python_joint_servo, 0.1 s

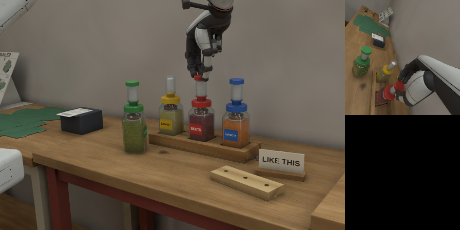R joints 54 43 58 12 97 -127, 572 -453 234, 7 3 -100, 82 57 7, 33, tips 21 37 176, 33 91 178, 9 90 178, -14 60 82, -31 59 74. Torso joints 518. Base. Camera -568 -695 393, 93 27 -24, 27 -96 -3
arm.servo_j([0.948, 0.747, 1.004, 0.214, 1.695, -2.211])
arm.gripper.move(0.033)
arm.move_thumb(0.021, 0.037, 0.176)
arm.move_index(0.033, 0.091, 0.178)
arm.move_middle(0.009, 0.090, 0.178)
arm.move_ring(-0.014, 0.060, 0.082)
arm.move_little(-0.031, 0.059, 0.074)
torso.move(0.518)
base.move(0.000, 0.000, 0.000)

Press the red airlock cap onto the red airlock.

arm.servo_j([0.929, 0.746, 0.995, 0.169, 1.682, -2.178])
arm.gripper.move(0.018)
arm.move_thumb(0.022, 0.043, 0.175)
arm.move_index(0.033, 0.088, 0.177)
arm.move_middle(0.009, 0.088, 0.177)
arm.move_ring(-0.015, 0.060, 0.081)
arm.move_little(-0.030, 0.058, 0.075)
